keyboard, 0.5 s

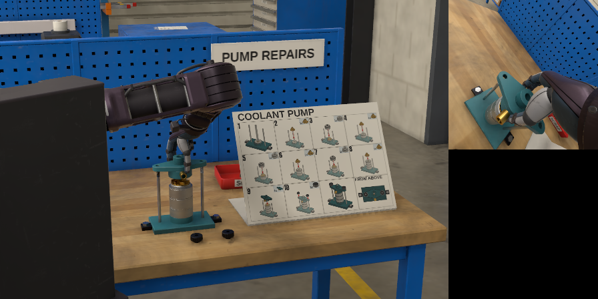R -112 550 1644, 0 100 0, -56 0 83, 52, tips 13 7 105, 21 72 105, 5 71 105, -8 35 47, -18 34 43. Base. Camera 712, 0 30 96, 100 0 0

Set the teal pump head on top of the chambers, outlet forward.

> f5 x15
